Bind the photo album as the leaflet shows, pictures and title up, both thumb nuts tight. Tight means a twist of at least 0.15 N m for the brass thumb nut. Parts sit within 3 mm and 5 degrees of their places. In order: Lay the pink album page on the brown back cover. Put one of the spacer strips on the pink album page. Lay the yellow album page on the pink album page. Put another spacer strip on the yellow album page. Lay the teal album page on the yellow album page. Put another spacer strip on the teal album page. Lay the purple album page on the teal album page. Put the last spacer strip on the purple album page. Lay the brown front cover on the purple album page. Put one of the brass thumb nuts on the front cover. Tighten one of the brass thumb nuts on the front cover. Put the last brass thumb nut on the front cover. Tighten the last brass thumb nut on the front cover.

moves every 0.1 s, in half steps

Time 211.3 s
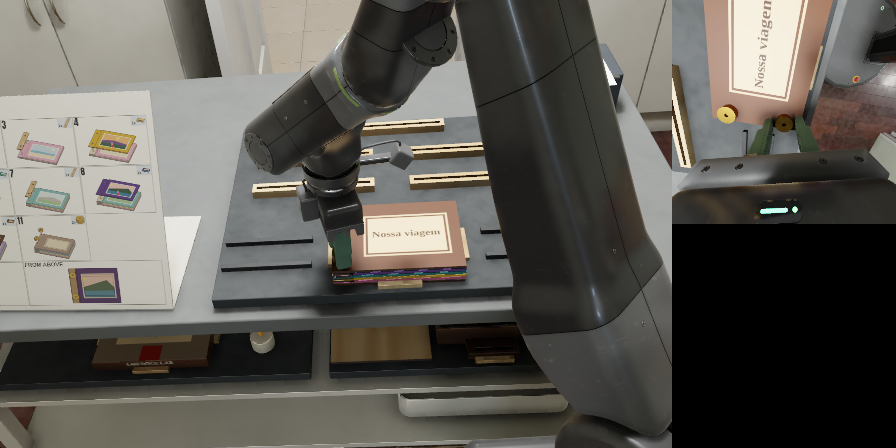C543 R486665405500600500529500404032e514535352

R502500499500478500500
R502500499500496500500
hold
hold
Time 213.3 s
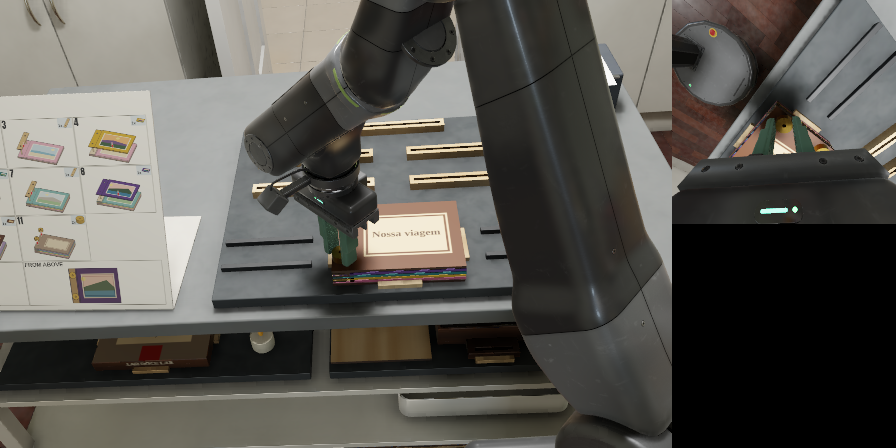C543 R486665405500600501434500575024e514535352

R502498499500536500500
R502498499500522500500
hold
hold
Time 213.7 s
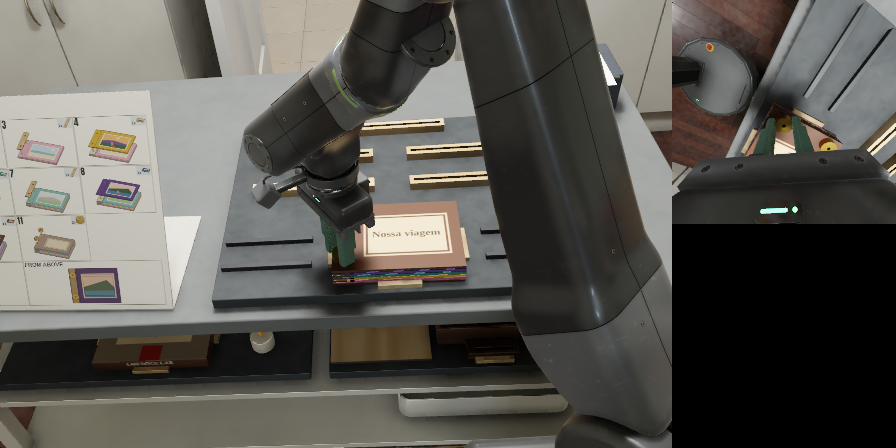C543 R486665405500600501445500584023e514535352

R502498499501512502500
R502498499501524502500
R502498499500530500500
R502498499500534500500
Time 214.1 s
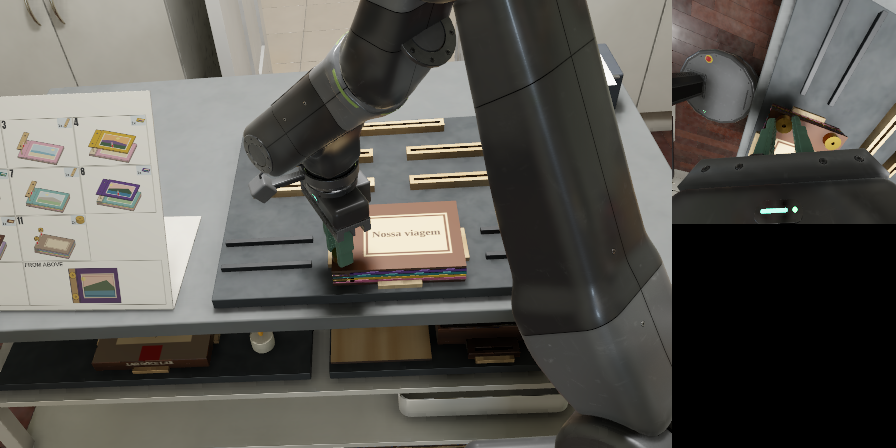C543 R486665405500600501460500592022e514535352

R503498500500540500500
R503498500501538502500
R503498500501524502500
hold
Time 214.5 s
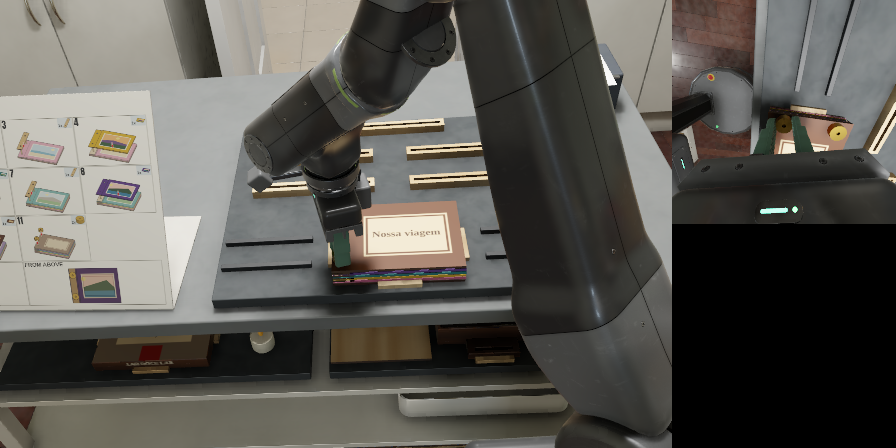C543 R486665405500600501479499598022e514535352

R502498499500504500500
hold
R503498497500502500514
hold
hold
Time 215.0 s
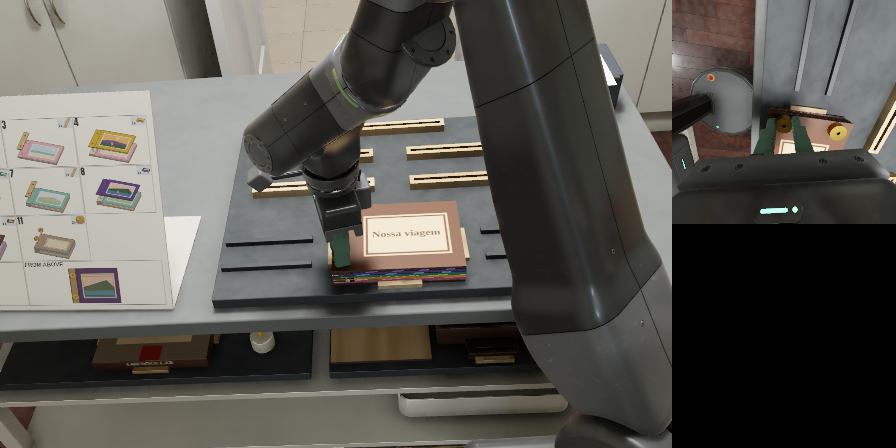C543 R486665405500600501479499598033e514535352

hold
hold
R502494499
R502488499
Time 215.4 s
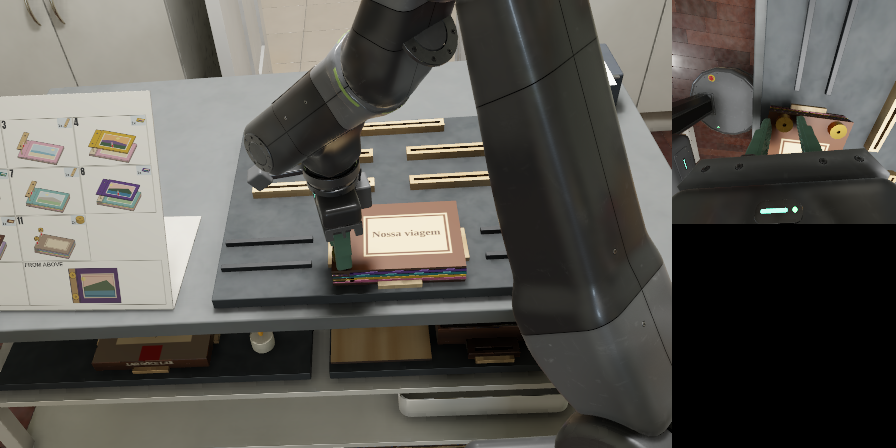C543 R486664405500600501480499598036e514535352

R502478499
R502470499500500500524
R505454496
R509440492
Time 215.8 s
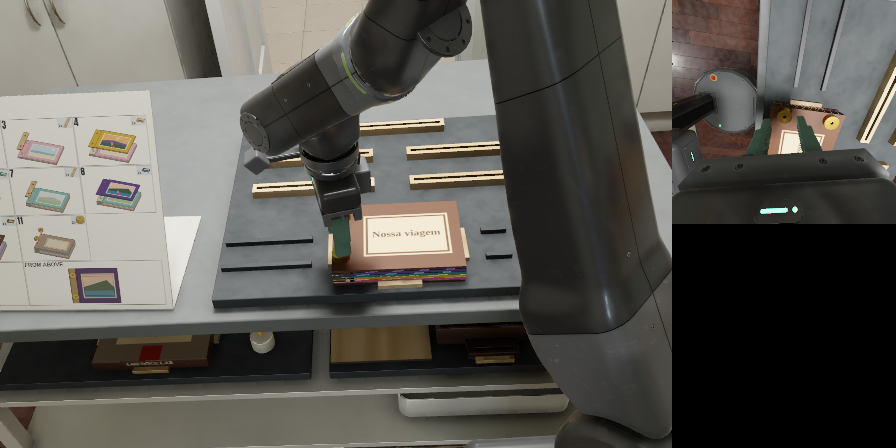C543 R486656404500600501480499598036e518533348

R516426487
R517416483
R519414482
R517422483
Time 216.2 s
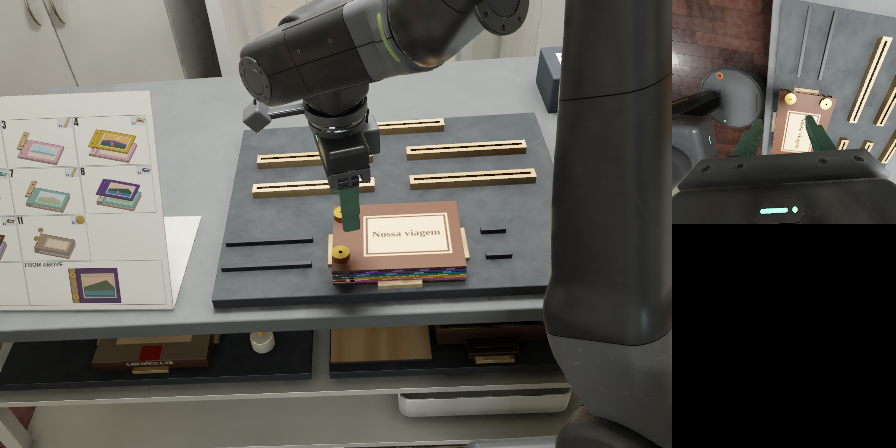C543 R489639401500600501480499598060e528527338

R513444487
R508466494
R503484497
hold
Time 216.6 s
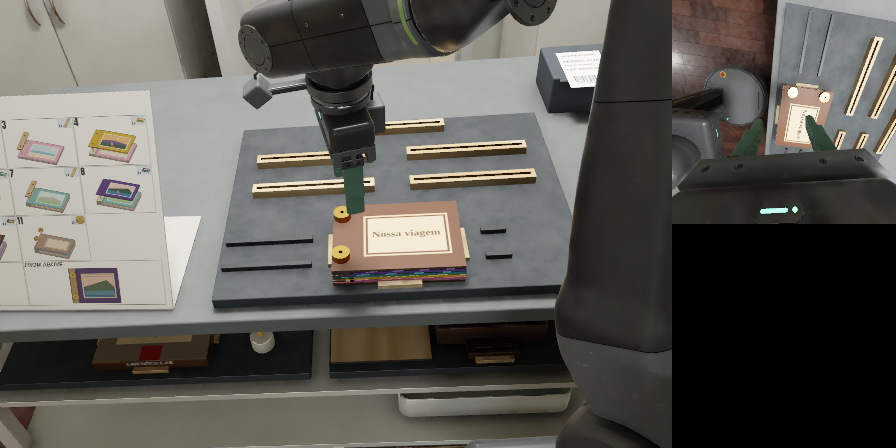C543 R491632400500600501480499598060e533525333

R502500499
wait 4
R501500502
hold
hold
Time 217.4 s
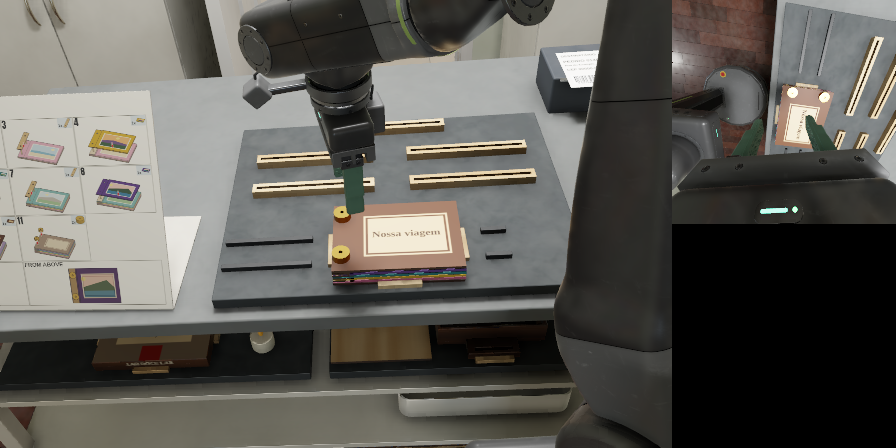C543 R491633400500600501480499598060e533525333

R502500499
hold
hold
hold
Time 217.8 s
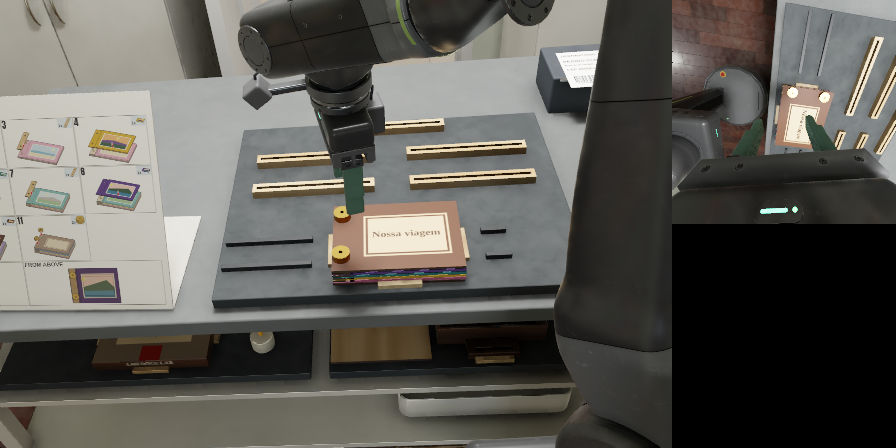C543 R491633400500600501480499598060e533525333

hold
hold
hold
hold
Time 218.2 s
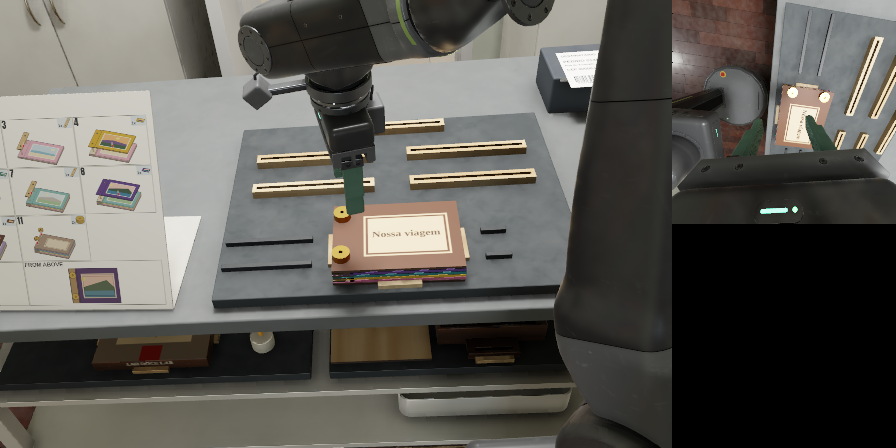C543 R491633400500600501480499598060e533525333

done
